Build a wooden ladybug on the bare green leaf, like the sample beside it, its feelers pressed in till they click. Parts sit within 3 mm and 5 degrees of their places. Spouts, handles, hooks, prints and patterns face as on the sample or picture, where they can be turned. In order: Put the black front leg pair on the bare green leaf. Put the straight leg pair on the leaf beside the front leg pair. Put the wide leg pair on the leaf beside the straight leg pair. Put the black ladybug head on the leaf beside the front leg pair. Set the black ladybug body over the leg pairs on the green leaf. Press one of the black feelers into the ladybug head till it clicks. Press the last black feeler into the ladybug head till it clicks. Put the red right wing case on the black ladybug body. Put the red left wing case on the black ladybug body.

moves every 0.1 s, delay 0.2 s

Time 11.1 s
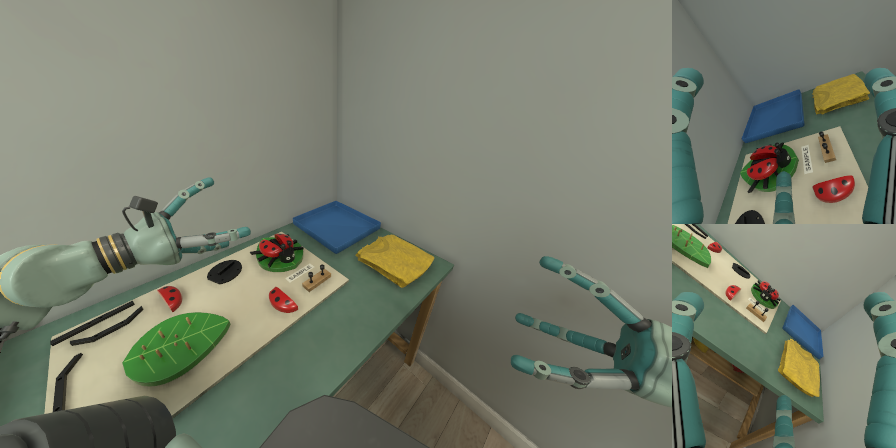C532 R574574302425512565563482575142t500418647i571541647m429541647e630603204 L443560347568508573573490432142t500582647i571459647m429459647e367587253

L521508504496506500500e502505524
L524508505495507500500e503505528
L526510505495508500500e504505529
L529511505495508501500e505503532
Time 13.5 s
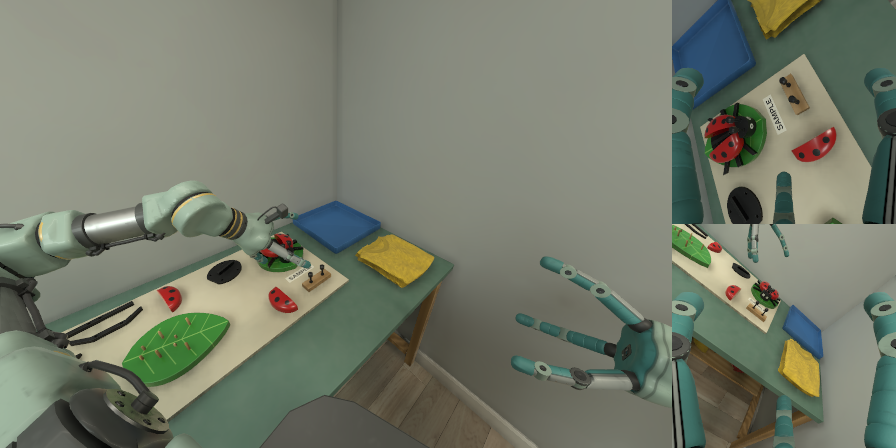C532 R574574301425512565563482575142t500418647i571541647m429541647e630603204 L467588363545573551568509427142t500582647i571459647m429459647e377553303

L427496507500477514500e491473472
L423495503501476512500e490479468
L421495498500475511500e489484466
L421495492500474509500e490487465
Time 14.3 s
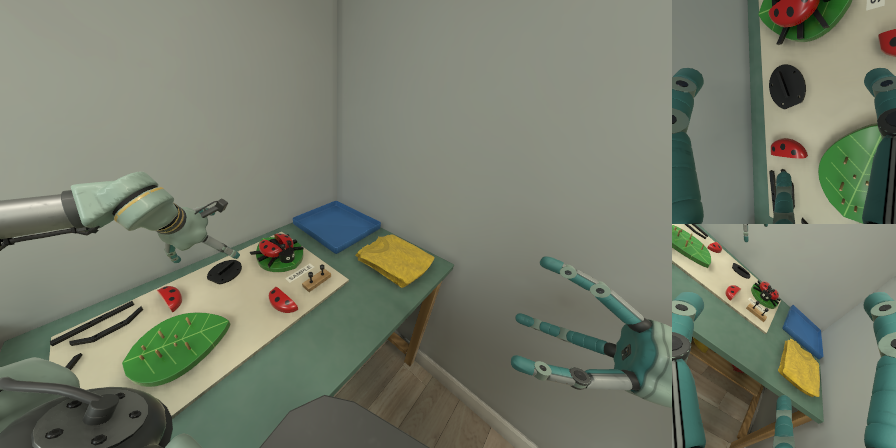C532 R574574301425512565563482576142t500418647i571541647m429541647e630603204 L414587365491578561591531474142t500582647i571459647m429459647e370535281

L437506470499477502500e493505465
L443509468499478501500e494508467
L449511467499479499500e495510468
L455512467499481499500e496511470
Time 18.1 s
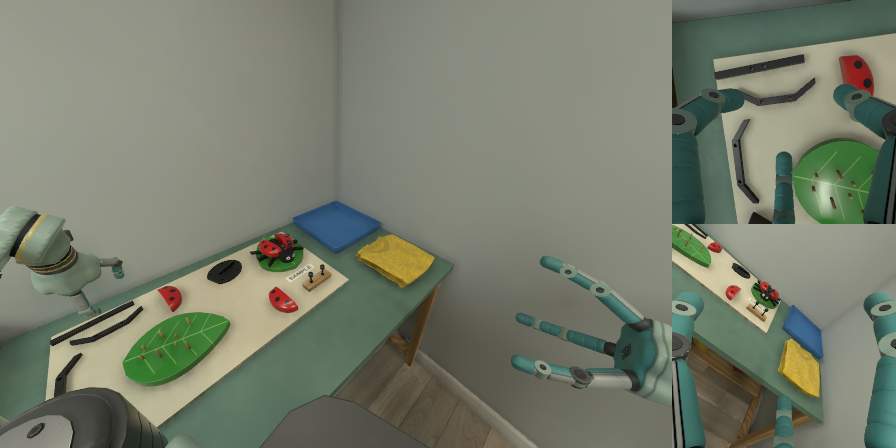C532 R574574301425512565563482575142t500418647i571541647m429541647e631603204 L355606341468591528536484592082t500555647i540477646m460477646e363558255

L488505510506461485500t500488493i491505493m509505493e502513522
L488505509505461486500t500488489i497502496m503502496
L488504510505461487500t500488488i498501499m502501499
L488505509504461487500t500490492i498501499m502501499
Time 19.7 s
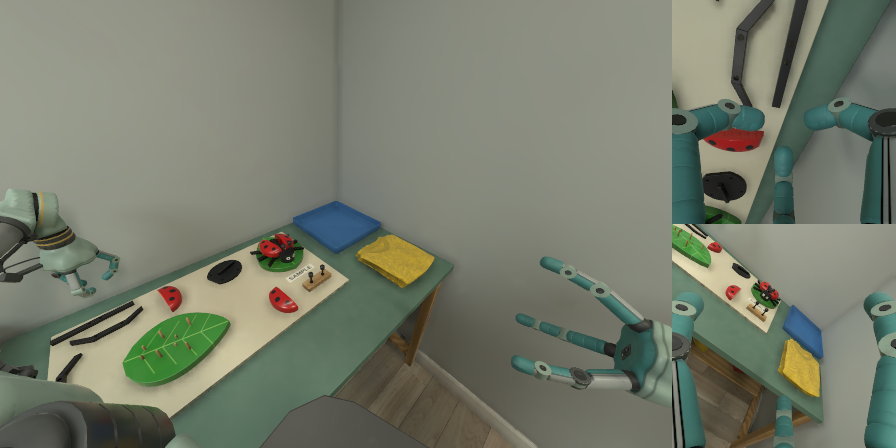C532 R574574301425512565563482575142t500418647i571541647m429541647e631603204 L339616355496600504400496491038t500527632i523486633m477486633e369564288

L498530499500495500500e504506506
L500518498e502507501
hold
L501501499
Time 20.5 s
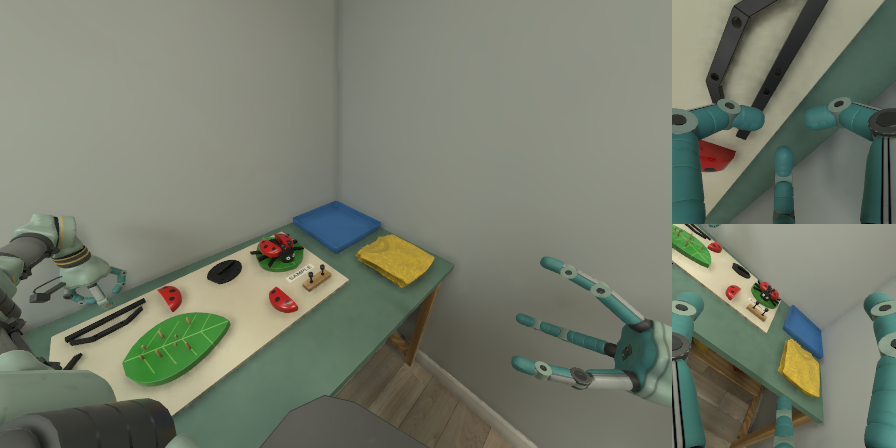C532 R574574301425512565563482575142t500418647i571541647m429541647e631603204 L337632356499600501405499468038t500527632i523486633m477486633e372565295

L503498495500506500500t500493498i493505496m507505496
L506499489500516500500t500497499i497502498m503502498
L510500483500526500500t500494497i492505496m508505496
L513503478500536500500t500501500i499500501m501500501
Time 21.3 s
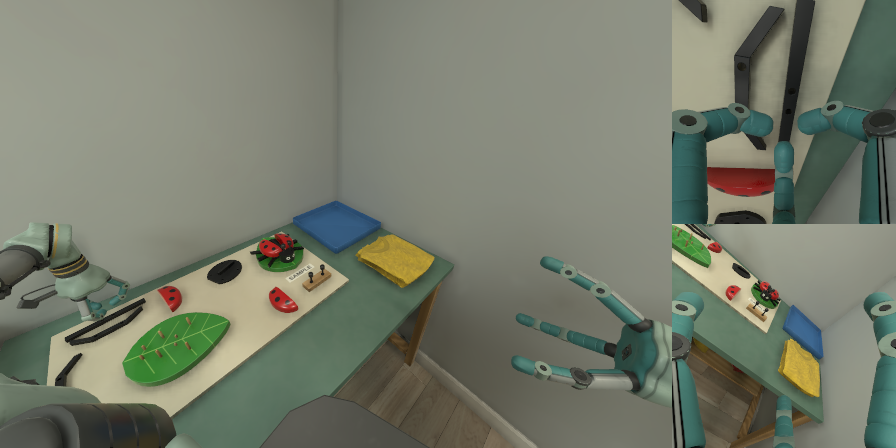C532 R574574301425512565563482576142t500418647i571541647m429541647e631603204 L342634348499600501401499516022t500521631i516491630m484491630e368568284

L514510478500538499500i502499501m497499501
L510507484500527500500
L506503490500517500500
L503501495
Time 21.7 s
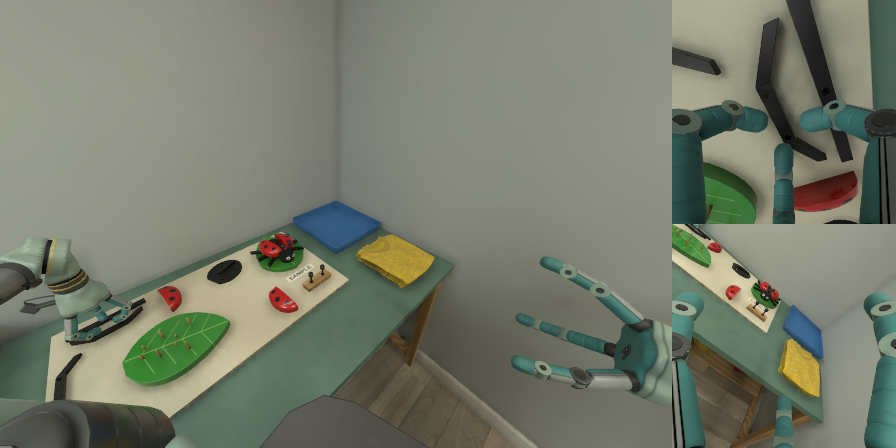C532 R574574301425512565563482576142t500418647i571541647m429541647e631603204 L347638340500600500421500562032t500524633i521488632m480488632e366570274

hold
hold
hold
L501498499
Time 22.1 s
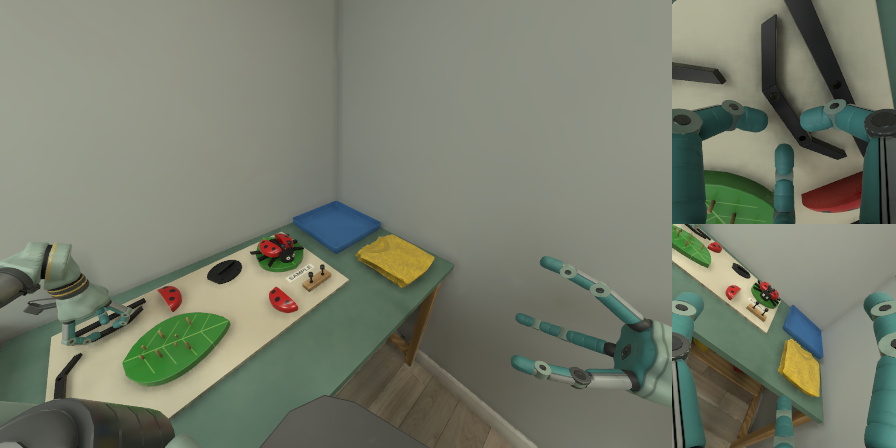C532 R574574301425512565563482575142t500418647i571541647m429541647e631603204 L348639339500600500428500569032t500524633i521488632m479488632e365570271

L501500499
L502505499
L502511499
L501512499
L501509499e501507503
L501505499
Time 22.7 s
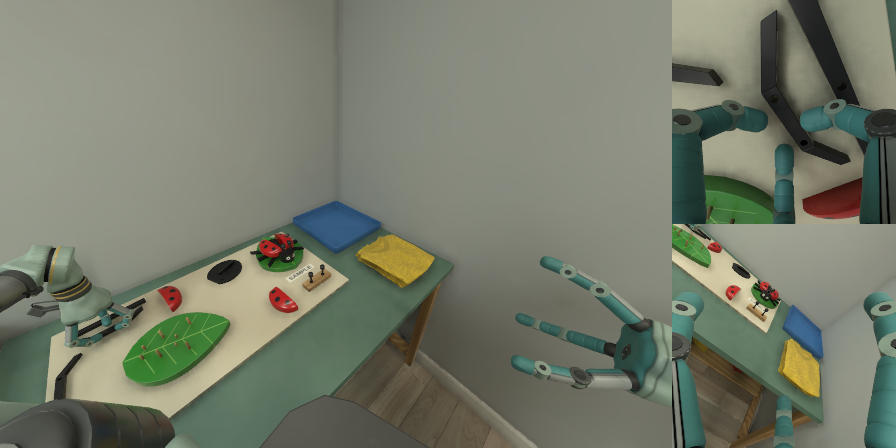C532 R574574301425512565563482575142t500418647i571541647m429541647e631603204 L348642339500600500428500569032t500524633i521488632m479488632e365570271

hold
L500500498
hold
hold
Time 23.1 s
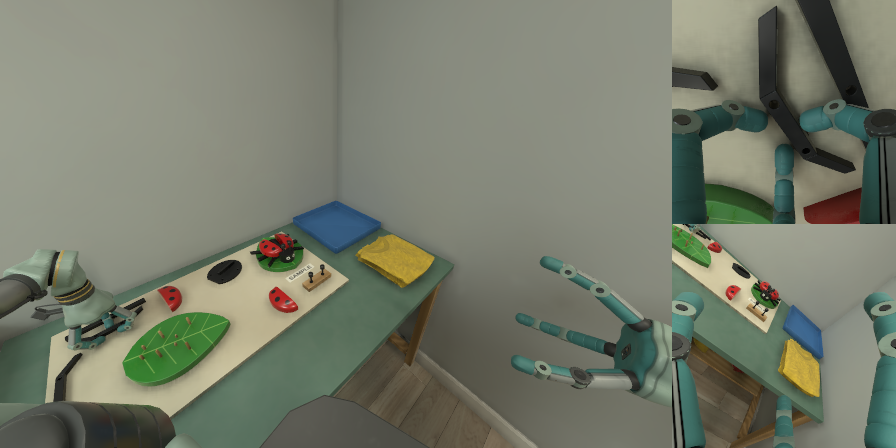C532 R574574301425512565563482575142t500418647i571541647m429541647e631603204 L349644339500600500428500569032t500524632i521488632m479488632e365572271

Lt500494500i496502500m504502500
hold
L500499499
Lt500497500i496502500m504502500
Lt500502500i496502500m504502500
Li496503500m500500501
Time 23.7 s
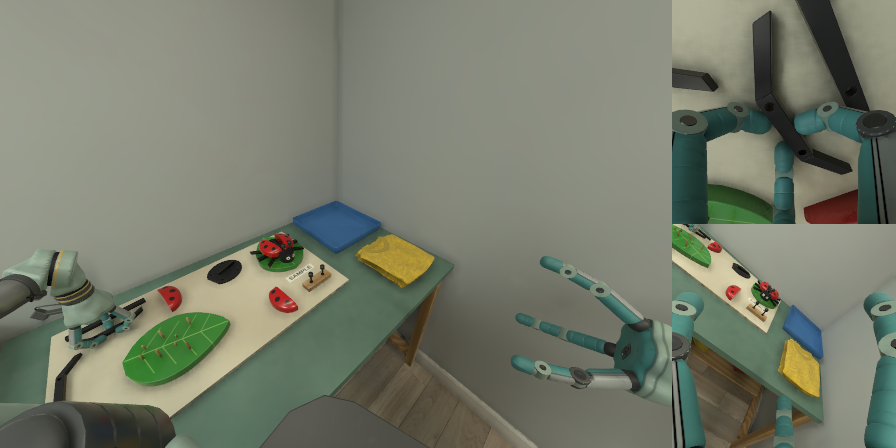C532 R574574301425512565563482575142t500418647i571541647m429541647e631603204 L348644339500600500428500569023t500519632i517490632m482490632e365572271

Li496503500m499499500
Li496503500
Li496503500
Lt500498499i499501499m502502499
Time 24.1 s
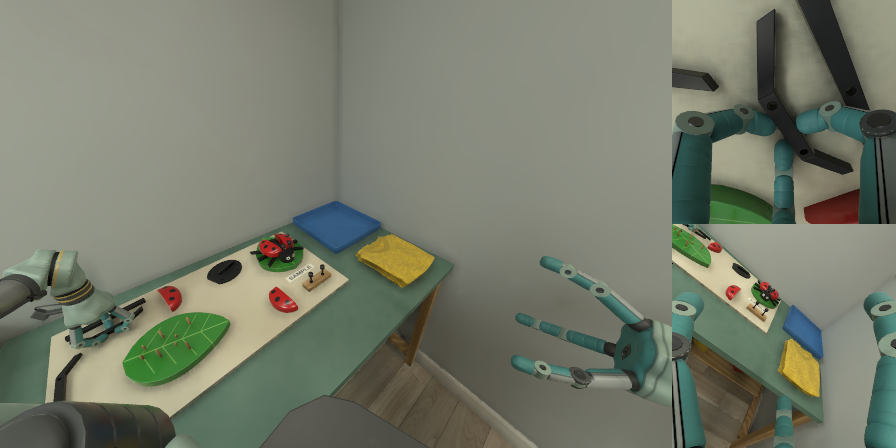C532 R574574301425512565563482575142t500418647i571541647m429541647e631603204 L348644339500600500428500569021t500521632i513492632m484491632e365572271

Lt500496498i497502497m505503497
hold
L501497499t500496499m504502499
L501495499i498503499m502502500
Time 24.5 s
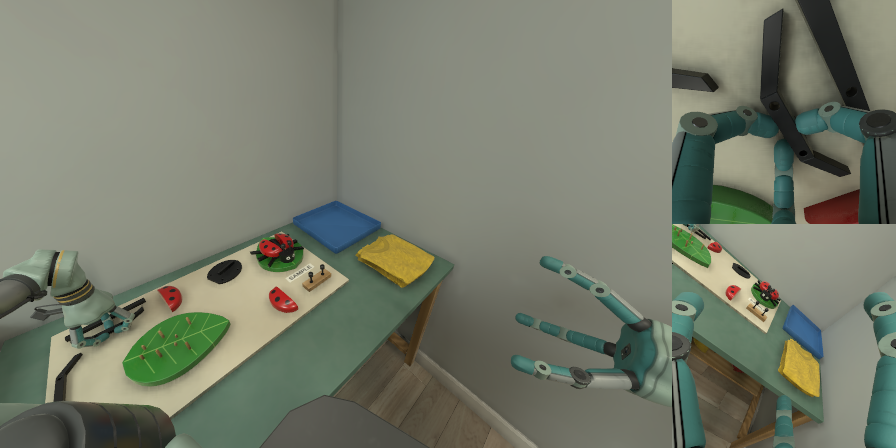C532 R574574301425512565563482575142t500418647i571541647m429541647e631603204 L348644339500600500428500569017t500520632i511493631m486492631e365572271

L506488497500496500500m501502500
L514478495500489500500
L527469492500479500500
L541462488500468499500e497497483
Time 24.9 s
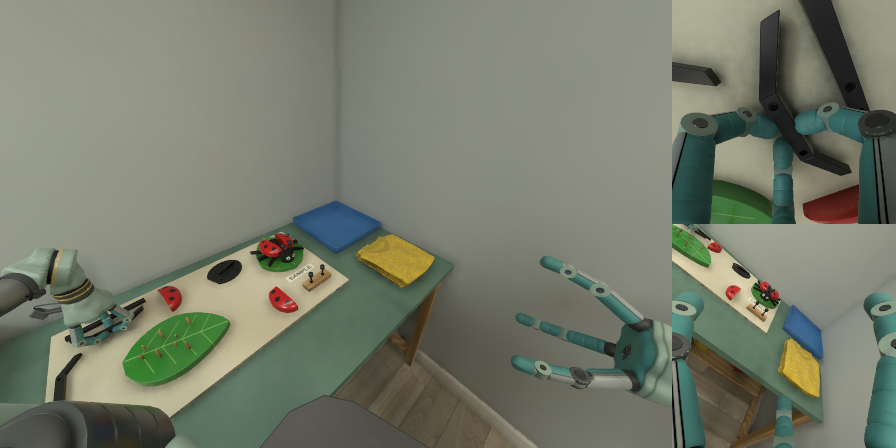C532 R574574301425512565563482576142t500418647i571541647m429541647e631603204 L350642338500600500426500568015t500519632i510493632m487492631e365572271

L552462485500459500500e498502481
L558468484500454500500i499504498e500509486
L561478484500452500500e501513490
L561489484500451499500e503518497
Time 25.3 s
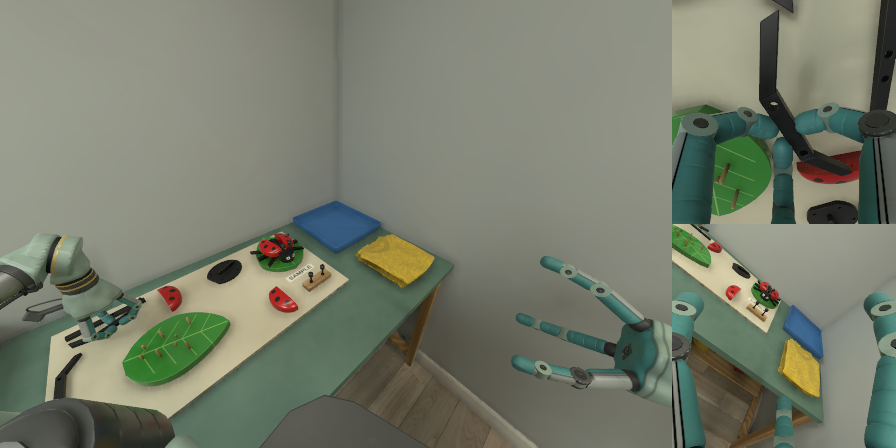C532 R574574301425512565563482575142t500418647i571541647m429541647e631603204 L364630335500600501406499534015t500519632i510493632m487492631e364570265

L559498484500453499500e504521500
L553505485500457499500
L542509488500466499500
L527508492500477499500e502507504
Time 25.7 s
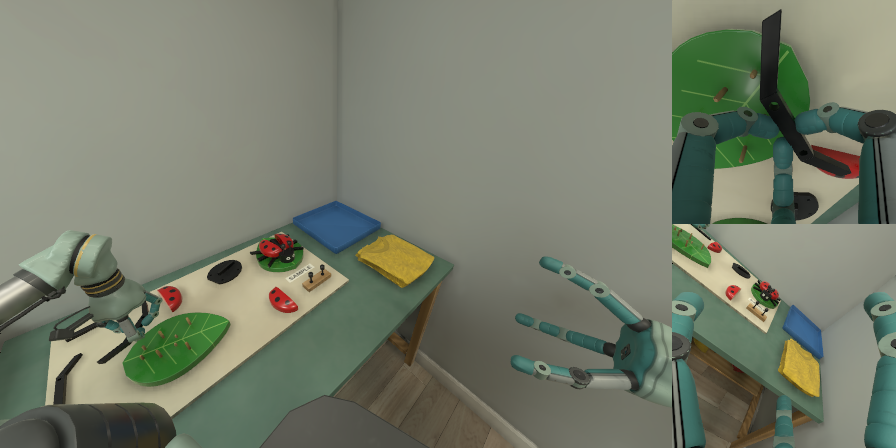C532 R574574301425512565563482575142t500418647i571541647m429541647e630603204 L384627330499600501402499478015t500519632i511493632m487492631e365576262

L515505495500488499500t500496498i499504498m500502500e500500502
L506502497
hold
hold
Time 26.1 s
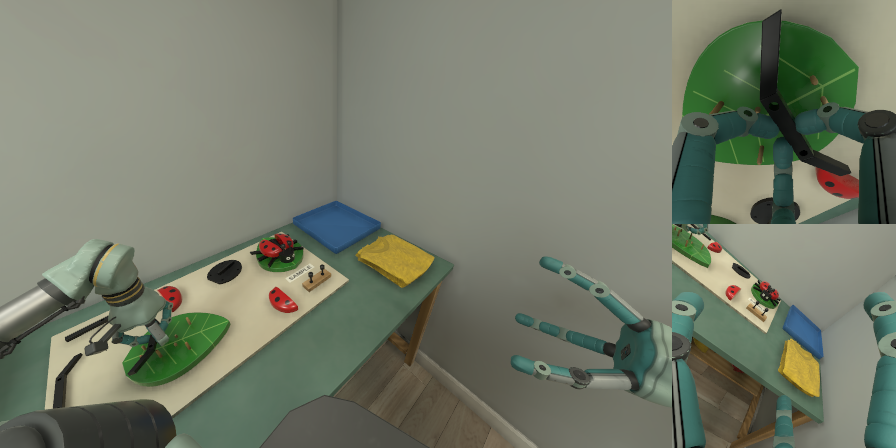C532 R574574301425512565563482575142t500418647i571541647m429541647e630603204 L394630327500600501412500453015t500519632i511493632m487492631e366580263

hold
L500499500501498498500
L500499500503497496500
L499502500505496494500
L499505499505497494500
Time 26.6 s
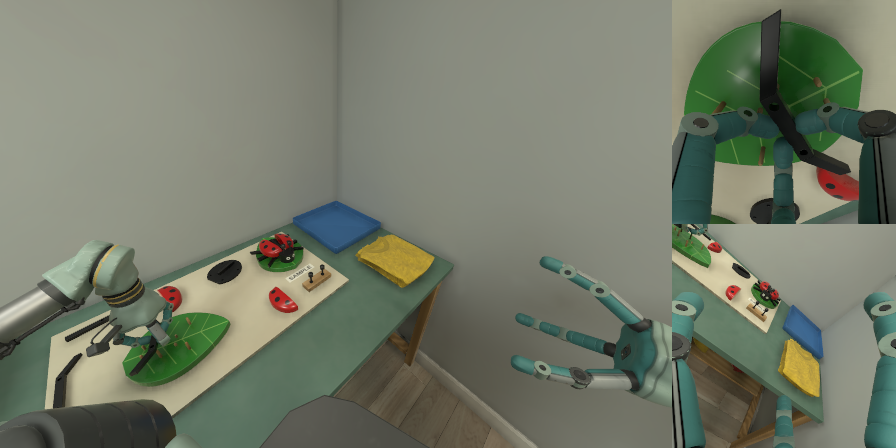C532 R574574301425512565563482575142t500418647i571541647m429541647e630603204 L394630327501600501412502452015t500519632i511493632m487492632e366580263

L500510499504498496500
L500513499502499498500
L500514500
L500513499
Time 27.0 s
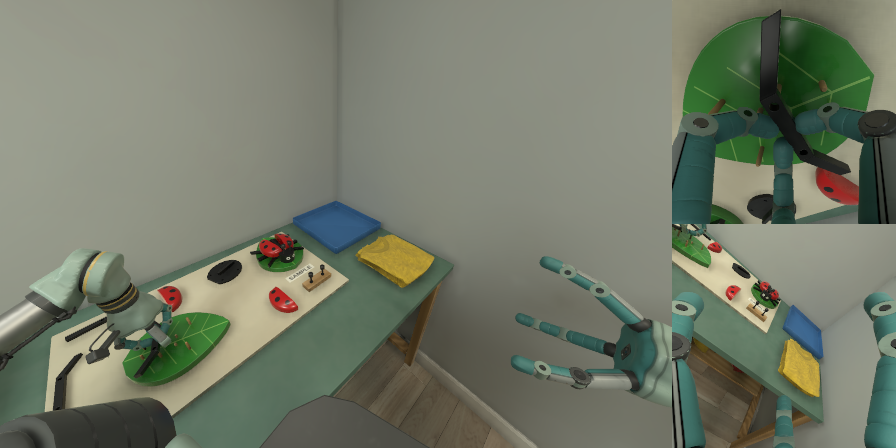C532 R574574301425512565563482575142t500418647i571541647m429541647e631603204 L394633327507600506414509449015t500519632i511493632m487492632e367585258

L500509499m499502500
L500505499
hold
L500500499
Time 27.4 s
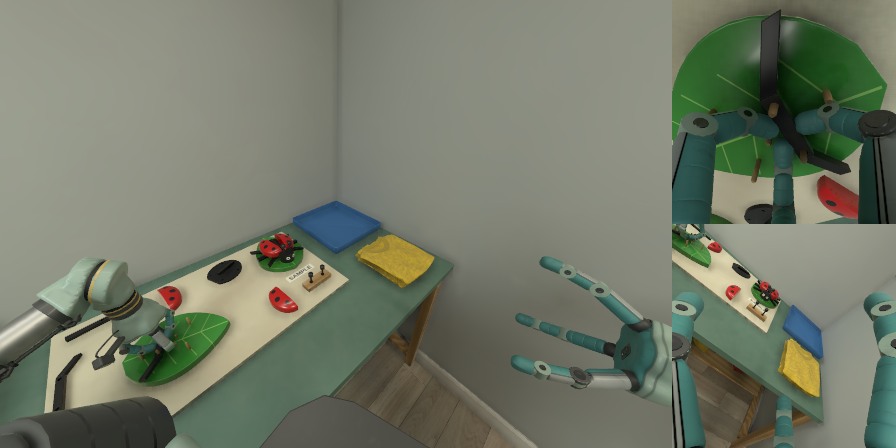C532 R574574301425512565563482575142t500418647i571541647m429541647e630603204 L394637327507600507414510449016t500519632i511493632m487492632e367587257

hold
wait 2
L500497499t500498499i500502500m500501500
L500496499t500499500i499500500m501500500
L500494499t500502500i501499500m499499500
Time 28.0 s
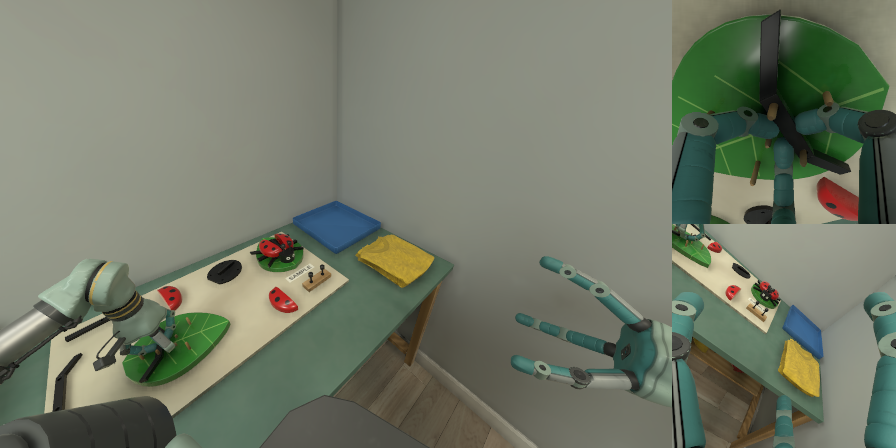C532 R574574301425512565563482575142t500418647i571541647m429541647e630603204 L394638328507599507414510449016t500519632i511493632m487492632e367587257

L500491499t500503500i503499500m497499500e500499503
L500484499t500504500i504498500m495498500e499496504
L498478501t500507500i510495500m492496500e498492506
L490476506500501501500t500505500i510495500m492496500e496486508
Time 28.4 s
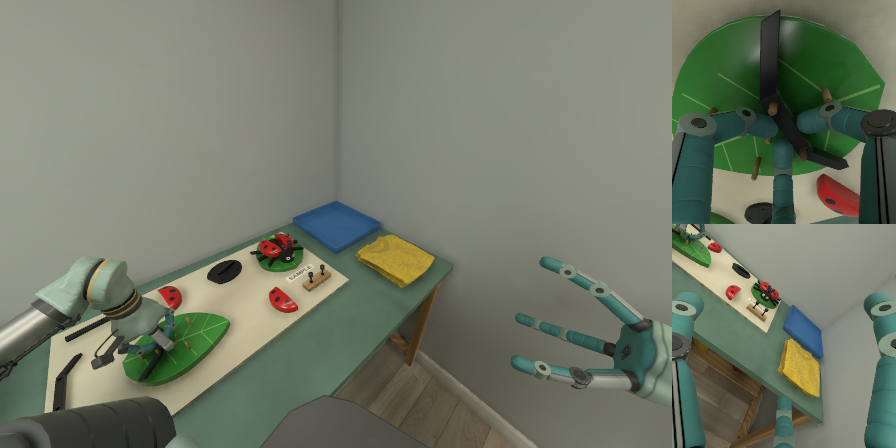C532 R574574301425512565563482575142t500418647i571541647m429541647e630603204 L394636327507600507414510449020t500521633i512492632m486491632e367587257

L480479513499502501500e496483513
L464486524499504502500e496480520
L451493533498506502500i502499501e497479527
L441499540498508503500e499479534
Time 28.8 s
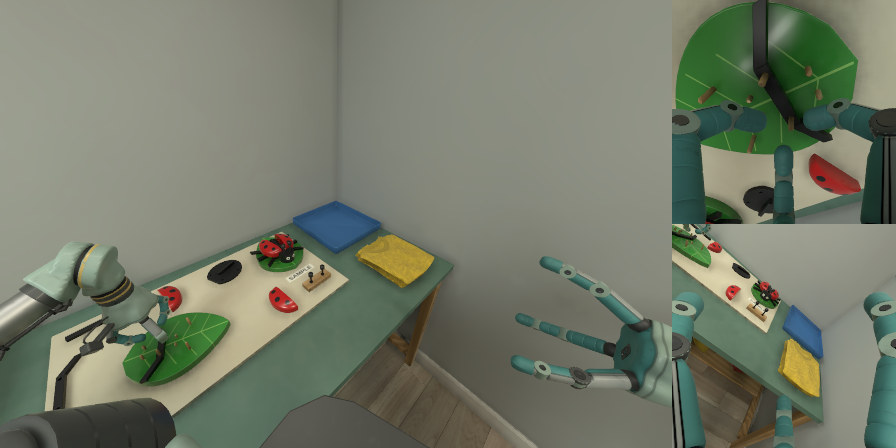C532 R574574301425512565563482575142t500418647i571541647m429541647e630603204 L390629331507600506414509450036t500527633i522487632m478487632e366583260

L437502542498508503500e502480540
L437509542498509504500e506483545
L438517541499508504500
L444522538499508504500
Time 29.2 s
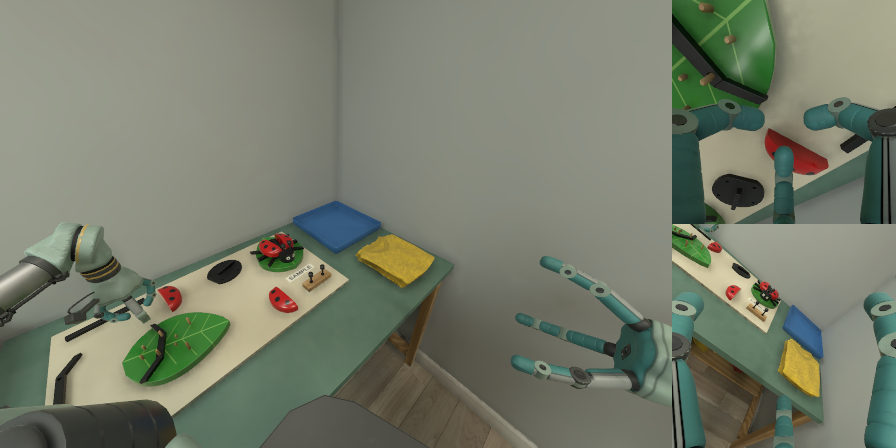C532 R574574301425512565563482575142t500418647i571541647m429541647e631603204 L370629344505600503409505458038t500527633i523486633m477487632e366576271

L450524533499506503500
L462518525499505503500
L474510516
L486503507
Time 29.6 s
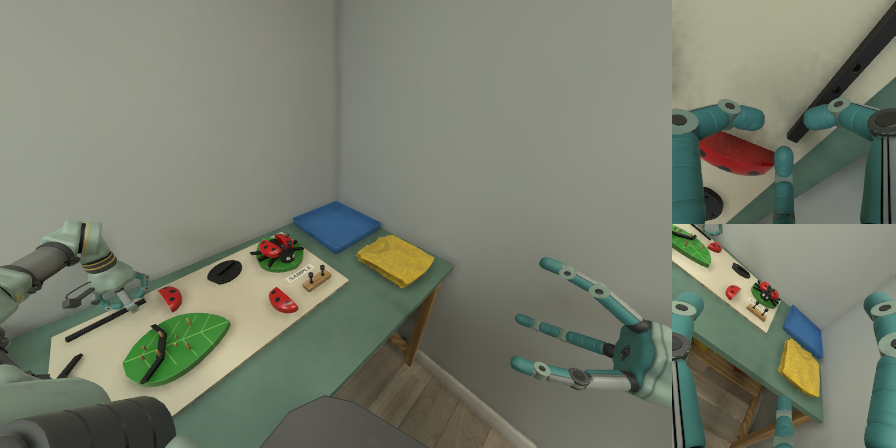C532 R574574301425512565563482575142t500418647i571541647m429541647e631603204 L351638357502600500406502467038t500527633i523486633m477487632e370570288

hold
L498498499501500501500
hold
L501498499
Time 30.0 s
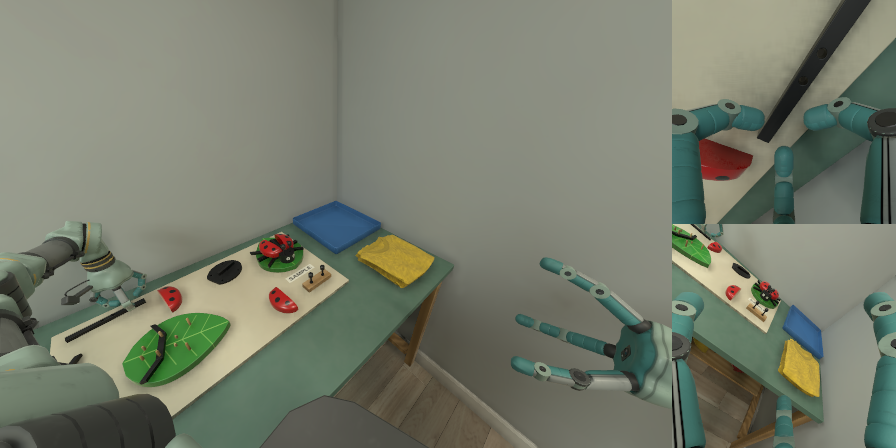C532 R574574301425512565563482575142t500418647i571541647m429541647e630603204 L346640360501600500405500468038t500527633i523486633m477487632e374566297

Lt500497500i498502500m502501501
L501502498t500494500i496503500m504502501
L501507498i495503500m504502500
L501511498t500496500i495503500m505503500
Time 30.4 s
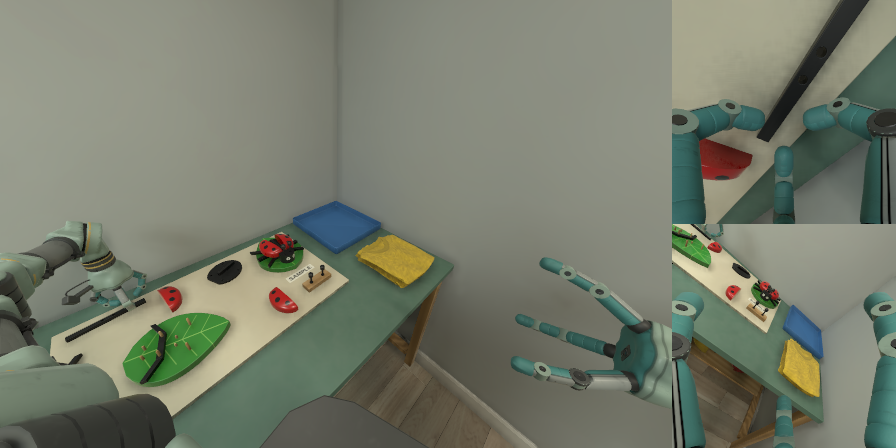C532 R574574301425512565563482575142t500418647i571541647m429541647e630603204 L346640360500600500405500468036t500526633i522487633m477487633e374566297

L501511499t500497500i495503500m505503500
L501508498i495503500
Lt500497500i495503500m505503500
L500500498t500496500i500500499m505503500
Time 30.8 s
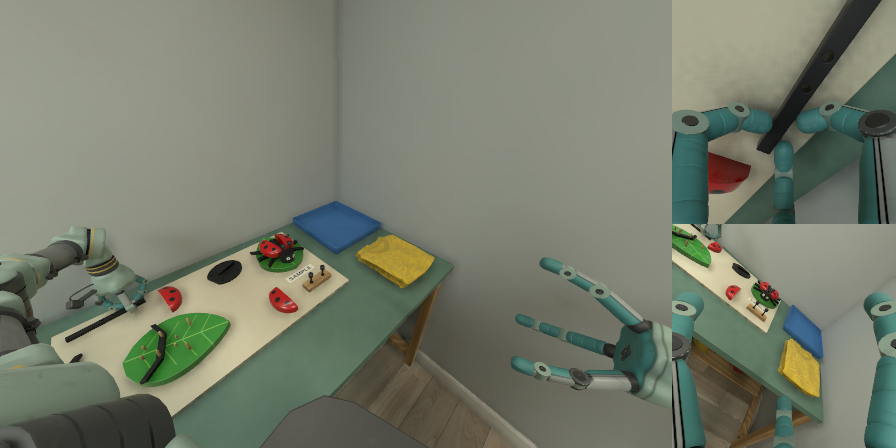C532 R574574301425512565563482575142t500418647i571541647m429541647e631603204 L346644360500600500405500468024t500520633i517490633m483490633e374566298

Lt500501500
Lm506503499
Lt500500499i498501499m502500499
L500499497t500496499i495502498m504501498
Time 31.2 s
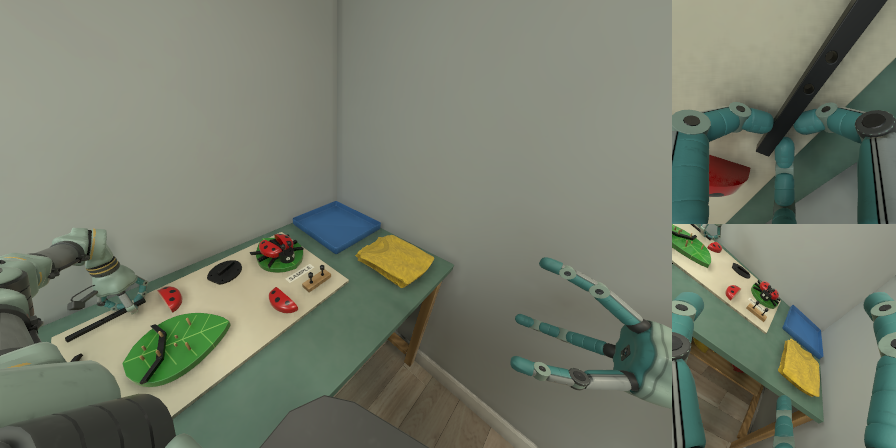C532 R574574301425512565563482575142t500418647i571541647m429541647e630603204 L346644361500600500405500468020t500519633i517491633m486493633e374566299

Lt500495498i494503497m504502497
hold
hold
hold
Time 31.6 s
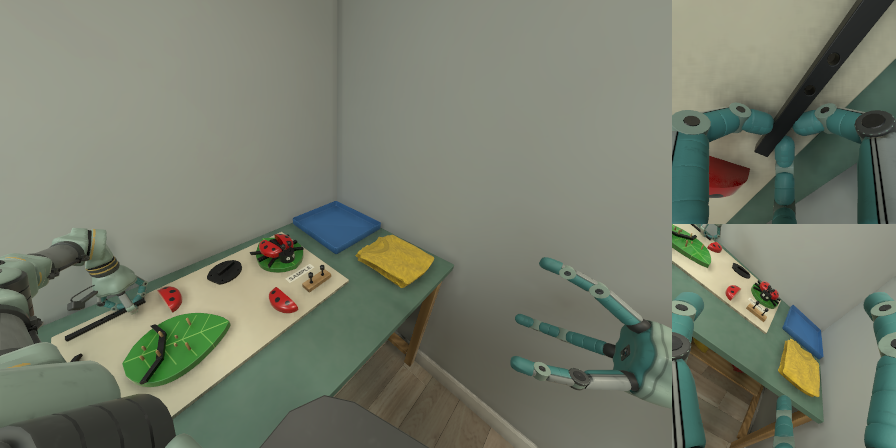C532 R574574301425512565563482576142t500418647i571541647m429541647e630603204 L346644360500600500405500468017t500517632i516491632m488494632e374566299

hold
L501496498
L502493497500501500500e497497496
L508486494500506500500
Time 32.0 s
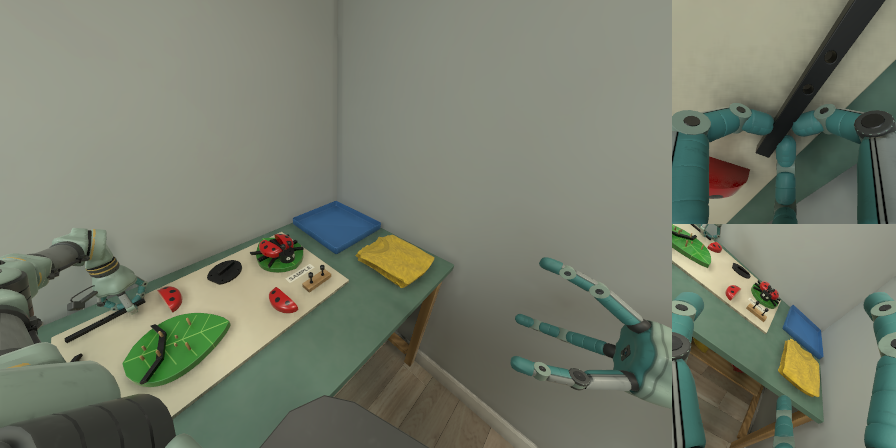C532 R574574301425512565563482576142t500418647i571541647m429541647e630603204 L346645360500600500405500468016t500516632i516491632m488495632e374566299

L515477489500513500500
L528467481500524500500
L537461473501534500500
L545464468501541500500
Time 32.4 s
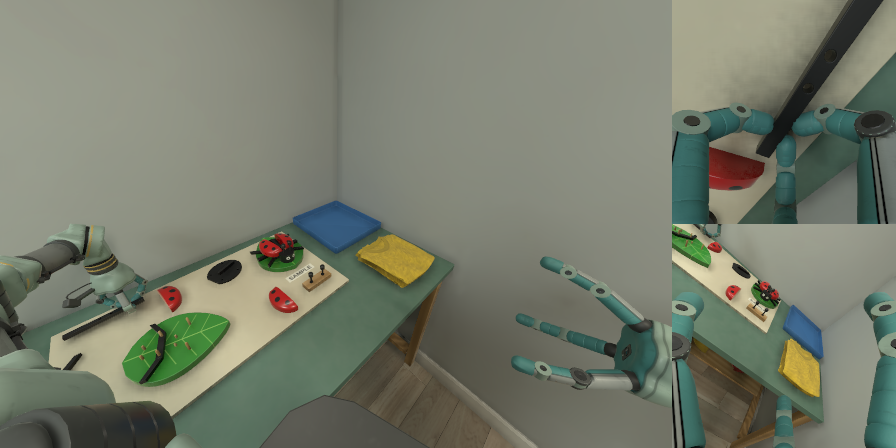C532 R574574301425512565563482576142t500418647i571541647m429541647e631603204 L349639358500600500403500477016t500516632i516491632m488495632e372566294

L549472466501545500500
L552484465500547500500
L553492464499548500500e493497469
L554497464499547500500e495499474
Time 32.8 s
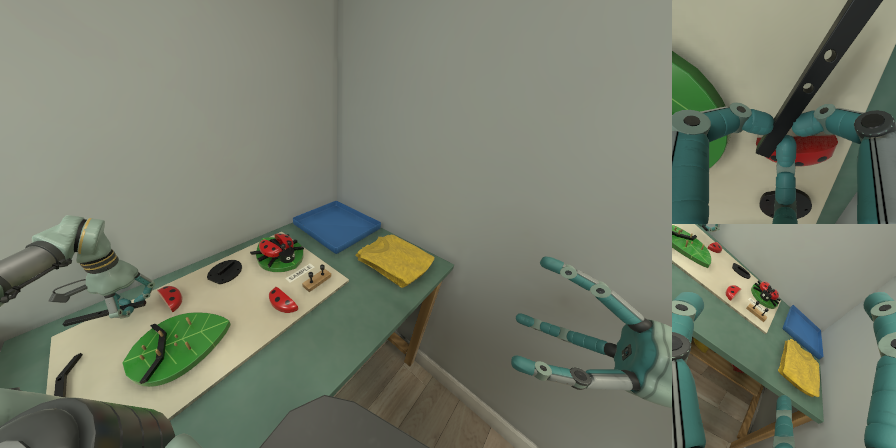C532 R574574301425512565563482576142t500418647i571541647m429541647e631603204 L364629348500600501403499526016t500516632i516491632m488495632e366567279

L554499464499547499500e496499477
L553499464500547499500m504499498e497497480
L553499463500547499500e498494485
L552498464500546499500e499495490
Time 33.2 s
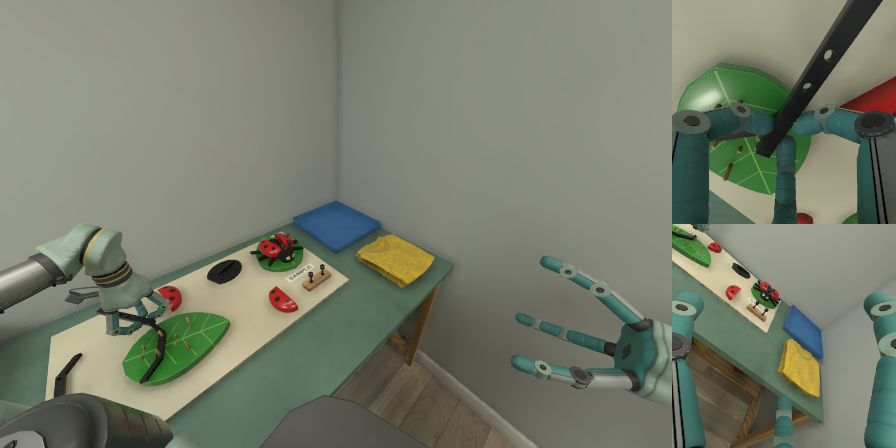C532 R574574301425512565563482576142t500418647i571541647m429541647e631603204 L383628335499600500433499574016t500516632i516491632m488495632e364566268

L550499465499544499500
L542501471499538499500
L532504477499529499500i494502497
L520509485500518500500
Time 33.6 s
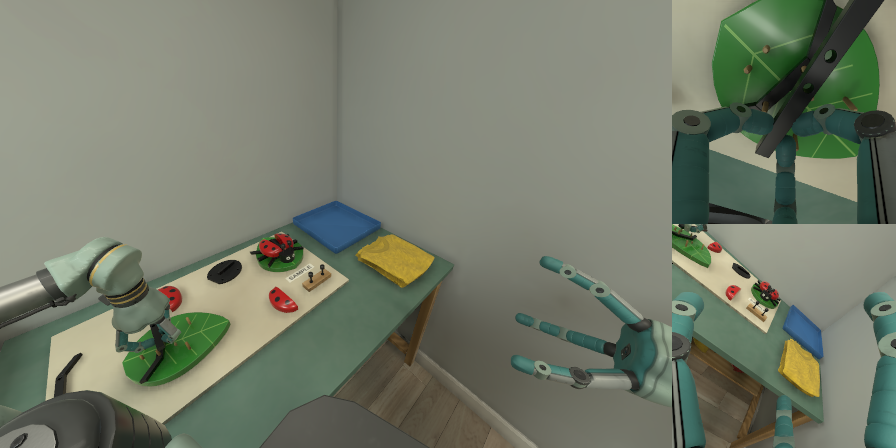C532 R574574301425512565563482575142t500418647i571541647m429541647e630603204 L400628324500600501481499598016t500516632i516491632m488495632e363564264

L510514492500509500500
L503514497
L501510499
L500505500
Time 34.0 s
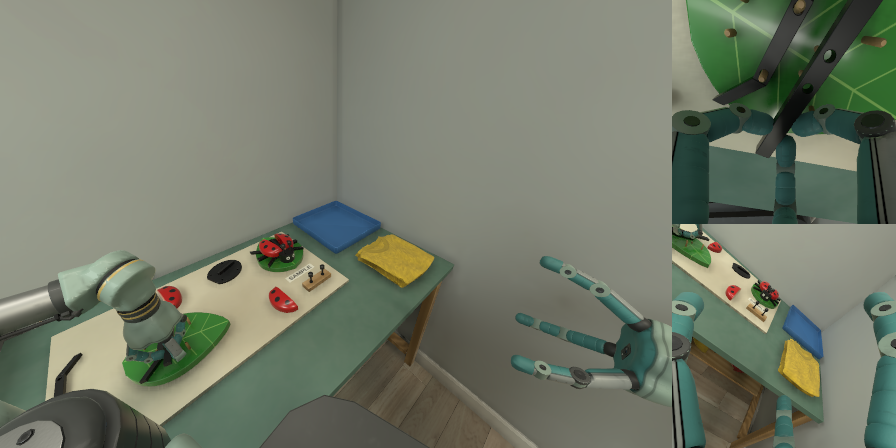C532 R574574301425512565563482575142t500418647i571541647m429541647e630603204 L407632319500600500503500600016t500516631i516491632m488495632e363563264

hold
hold
hold
L500499498501500499500e500505496
L500499498502501498500i495503497
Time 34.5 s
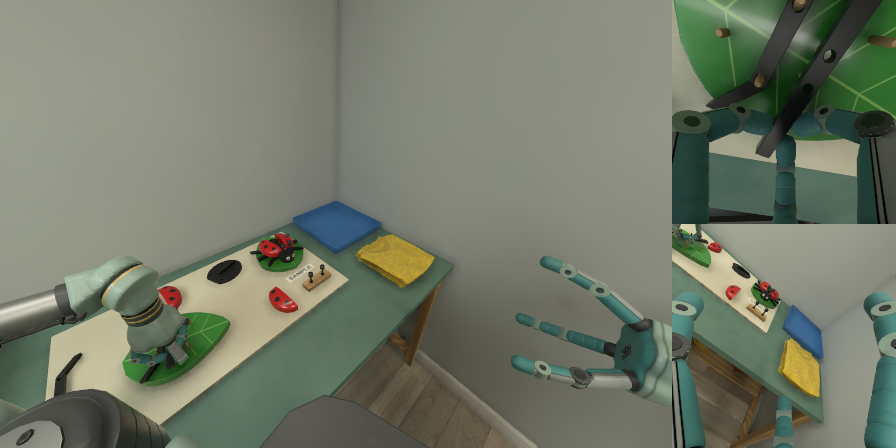C532 R574574301425512565563482575142t500418647i571541647m429541647e630603204 L407634319500600500503500600016t500516631i516490632m488495632e363563265

L499501498503501497500
L500502498504501497500
L500506498
L500508499
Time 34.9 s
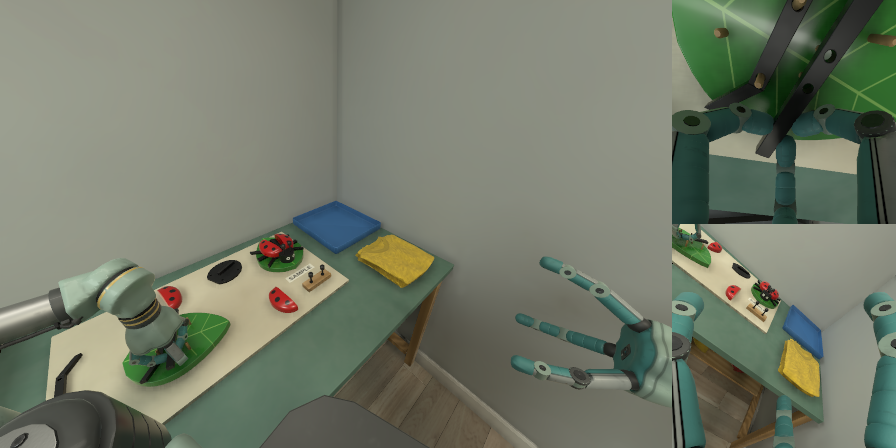C532 R574574301425512565563482575142t500418647i571541647m429541647e630603204 L407634319502600502504497600016t500516631i516491632m488495632e363565263

L500509499
L500508500
L500505499
L500504499
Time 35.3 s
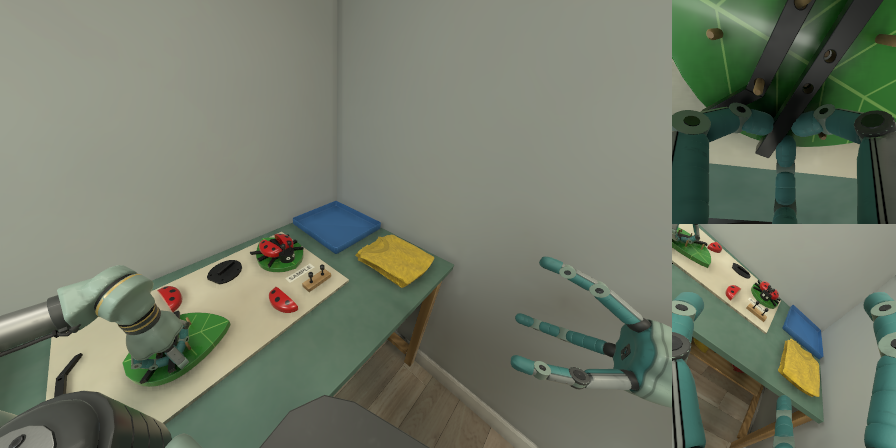C532 R574574301425512565563482575142t500418647i571541647m429541647e630603204 L407638319503600504504496600016t500516631i516491632m488495632e363566261

hold
hold
Li495502499
hold
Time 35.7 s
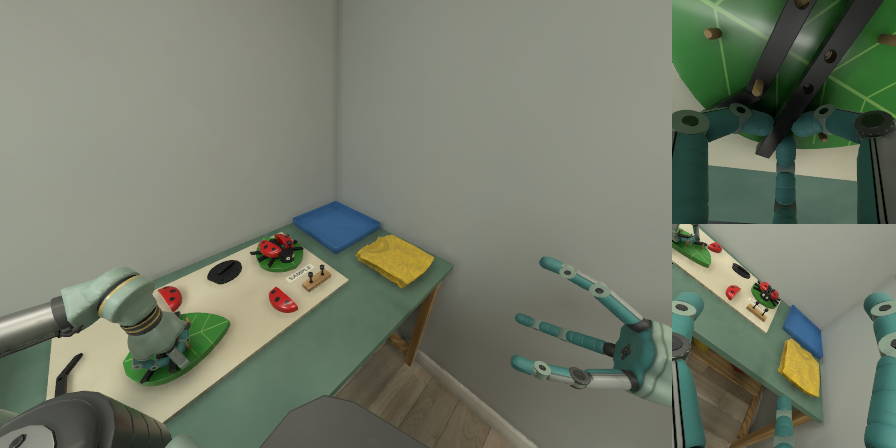C532 R574574302425512565563482575142t500418647i571541647m429541647e630603205 L407638319502600504504496600016t500516631i516491631m488495631e363566262

hold
L500503499499500501500
L500502499497500503500
L500502499496500505500
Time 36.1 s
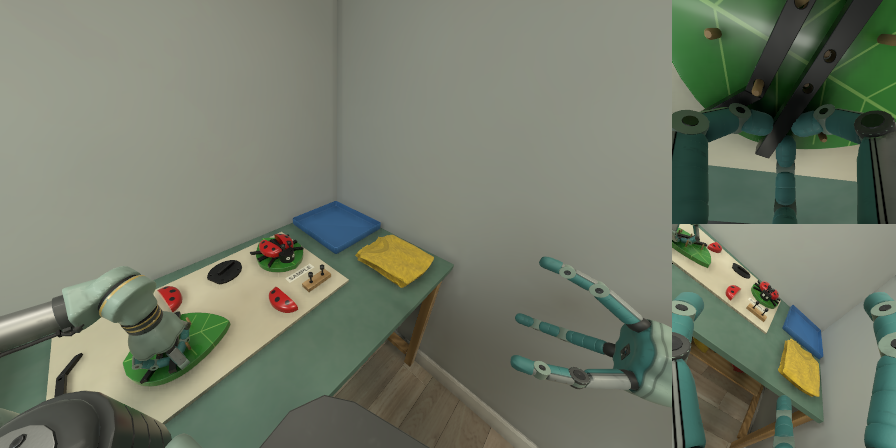C532 R574574302425512565563482575142t500418647i571541647m429541647e630603205 L407638319502600504504496600016t500516631i516491632m488495631e363566262

L500501499496500505500
hold
hold
hold
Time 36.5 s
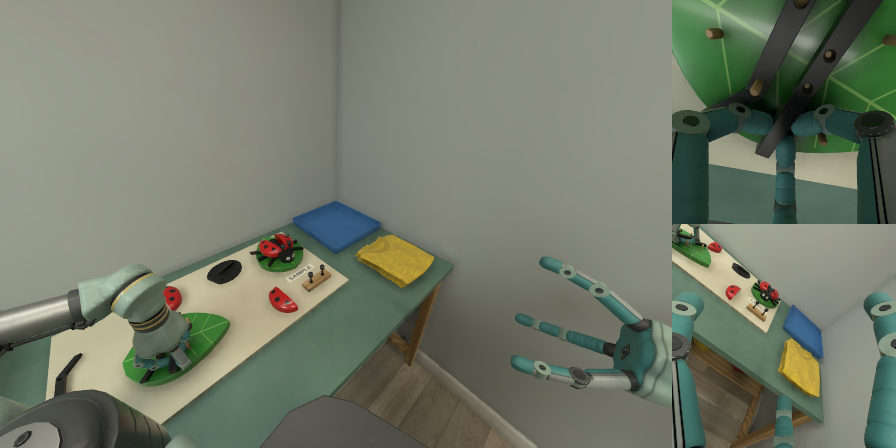C532 R574574302425512565563482576142t500418647i571541647m429541647e630603204 L407638319496600499504501600016t500516631i516490632m488495631e364564267

L500498499i496502498m503499499
L500497499t500499500i498501500m501500500
L500495499t500501500i501500500m499500500
L500491499t500502500i502499500m498499500
L499484499t500504500i503498500m497498500
